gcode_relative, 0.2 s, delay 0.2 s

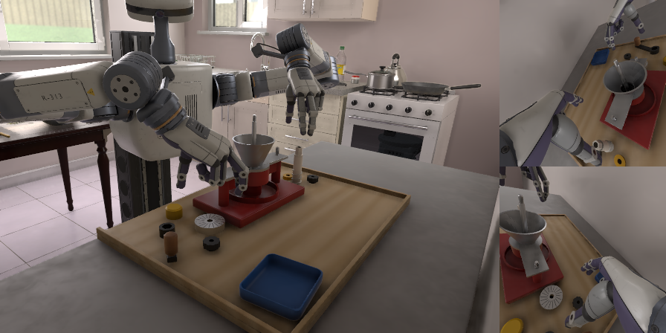R 539 -216 962, -17 18 -97, 75 66 -1, 91, tips 15 -6 124, 24 99 125, 6 100 126, -10 40 66, -21 40 59. L 479 109 1016, 0 0 -100, -87 49 0, 96, tips 15 12 123, 24 -106 124, 6 -106 125, -10 -40 66, -21 -39 60. Base. Camera 1004 -589 1210, -66 67 -34, 70 71 3

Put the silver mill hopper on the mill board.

T1 G91 G1 X-9.5 Y5.9 Z12.5 A2.2 B1.9 C1.8 S90.3
T2 G91 G1 X-3.7 Y-29.1 Z23.6 A0.1 B0.0 C-1.8 S96.0
